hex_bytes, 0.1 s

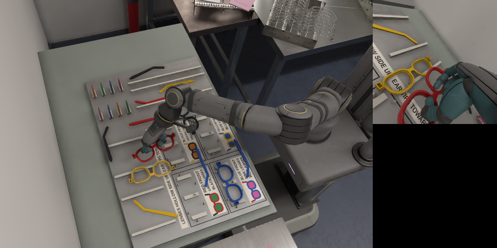R -14 1017 532, 10 100 3, -84 9 -54, 11, tips 15 22 91, 15 55 92, 5 37 56. Base. Camera 1088, 7 85 52, 100 -9 0

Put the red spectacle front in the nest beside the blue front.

8B58067958267EC6B3FFF800800800800800800800800800800800800
